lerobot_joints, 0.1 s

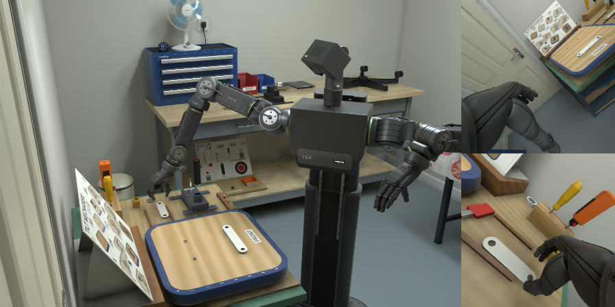R joints 31 115 -98 99 141 10 -15, 200 -663 64, 1 1 -100, 73 -68 0, 44, tips 12 11 105, 20 68 105, 5 67 106, -9 34 55, -18 33 50. L joints 124 79 -107 123 104 -63 0, 430 250 330, 0 0 -100, -71 70 0, 81, tips 13 10 103, 18 -89 104, 3 -90 105, -11 -90 102, -24 -88 86. Torso joints 729. Base. Camera 1565 278 890, -85 -38 -36, -40 91 -1
{"right_j1.pos": 31.2, "right_j2.pos": 114.6, "right_j3.pos": -98.2, "right_j4.pos": 98.8, "right_j5.pos": 140.8, "right_j6.pos": 10.0, "right_j7.pos": -15.1, "right_grip.pos": 55, "right_thumb_x.pos": 12.2, "right_thumb_y.pos": 10.9, "right_thumb_z.pos": 104.6, "right_index_x.pos": 20.3, "right_index_y.pos": 67.7, "right_index_z.pos": 105.3, "right_middle_x.pos": 5.4, "right_middle_y.pos": 67.3, "right_middle_z.pos": 105.6, "right_ring_x.pos": -8.5, "right_ring_y.pos": 33.9, "right_ring_z.pos": 55.3, "right_little_x.pos": -18.1, "right_little_y.pos": 33.0, "right_little_z.pos": 50.1, "left_j1.pos": 124.1, "left_j2.pos": 79.2, "left_j3.pos": -107.4, "left_j4.pos": 123.1, "left_j5.pos": 104.4, "left_j6.pos": -63.3, "left_j7.pos": -0.4, "left_grip.pos": 100, "left_thumb_x.pos": 12.6, "left_thumb_y.pos": 10.3, "left_thumb_z.pos": 103.3, "left_index_x.pos": 17.7, "left_index_y.pos": -89.1, "left_index_z.pos": 104.2, "left_middle_x.pos": 3.3, "left_middle_y.pos": -89.6, "left_middle_z.pos": 105.2, "left_ring_x.pos": -10.5, "left_ring_y.pos": -90.1, "left_ring_z.pos": 102.1, "left_little_x.pos": -23.6, "left_little_y.pos": -87.9, "left_little_z.pos": 85.7, "t1.pos": 728.8, "forward.pos": 0.0, "left.pos": 0.0, "turn_left.pos": 0.0}

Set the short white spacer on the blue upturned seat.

{"right_j1.pos": 26.9, "right_j2.pos": 112.6, "right_j3.pos": -96.6, "right_j4.pos": 96.9, "right_j5.pos": 143.8, "right_j6.pos": 12.7, "right_j7.pos": -14.1, "right_grip.pos": 55, "right_thumb_x.pos": 12.2, "right_thumb_y.pos": 10.6, "right_thumb_z.pos": 104.6, "right_index_x.pos": 20.0, "right_index_y.pos": 68.0, "right_index_z.pos": 105.4, "right_middle_x.pos": 5.3, "right_middle_y.pos": 67.5, "right_middle_z.pos": 105.6, "right_ring_x.pos": -8.5, "right_ring_y.pos": 33.9, "right_ring_z.pos": 55.4, "right_little_x.pos": -18.2, "right_little_y.pos": 33.0, "right_little_z.pos": 50.4, "left_j1.pos": 124.1, "left_j2.pos": 79.2, "left_j3.pos": -107.4, "left_j4.pos": 123.1, "left_j5.pos": 104.4, "left_j6.pos": -63.3, "left_j7.pos": -0.4, "left_grip.pos": 100, "left_thumb_x.pos": 12.6, "left_thumb_y.pos": 10.3, "left_thumb_z.pos": 103.3, "left_index_x.pos": 17.7, "left_index_y.pos": -89.1, "left_index_z.pos": 104.2, "left_middle_x.pos": 3.3, "left_middle_y.pos": -89.6, "left_middle_z.pos": 105.2, "left_ring_x.pos": -10.5, "left_ring_y.pos": -90.1, "left_ring_z.pos": 102.1, "left_little_x.pos": -23.6, "left_little_y.pos": -87.9, "left_little_z.pos": 85.7, "t1.pos": 728.7, "forward.pos": 0.0, "left.pos": 0.0, "turn_left.pos": 0.0}
